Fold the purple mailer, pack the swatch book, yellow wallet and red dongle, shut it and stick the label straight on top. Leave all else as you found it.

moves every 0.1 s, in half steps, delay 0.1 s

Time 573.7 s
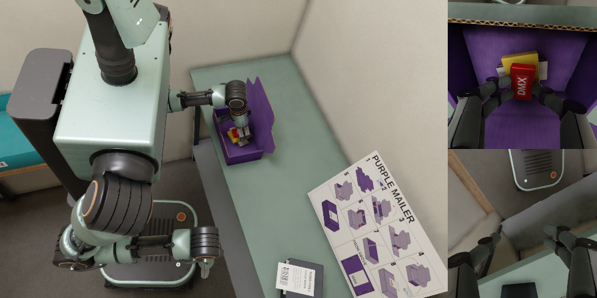C560 R513765305508599507513492599067t500457645i512541646m488542646e430719299 L541770425521597506473500596029t500523646i512475647m488479645e451726422

R531518535522512505500t500509500i500492500m500492500 L499506502t500494498i500507498m500501500
R562536570542524511500t500512500i500488500m500488500 Lt500499500i500501500m500500499
R577534577552532516500t500512500i500488500m500488500 Lt500502500i500498500m500498500
R574522571551534520500t500502500i500498500m500498500 L502500501t500503500i500497500m500497501
R574508567551536526500t500506499i500495499m500495499 L499472502t500503500i500496500m500495501
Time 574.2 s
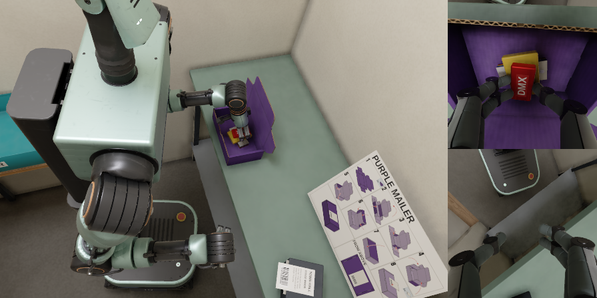C560 R523770317505595530528470591047t500467645i512532647m488532646e441724297 L541770425521598506473500596031t500525646i512474647m488479644e451727422

R574492559552536528500t500501500i500499500m500499500 L502442504500500500500t500508500i500493500m500490502
R577478548551536533500t500505499i500495499m500496499 L513422513500496497500t500513500i500489500m500486501
R581466539550538537500t500500501i500499500m500498500 L521422522501492496500
R586452530550538540500t500503500i500498500m500498500 L516452518501494498500i500495499
R586442520550536543500t500499501i500500501 L507482508m500496500
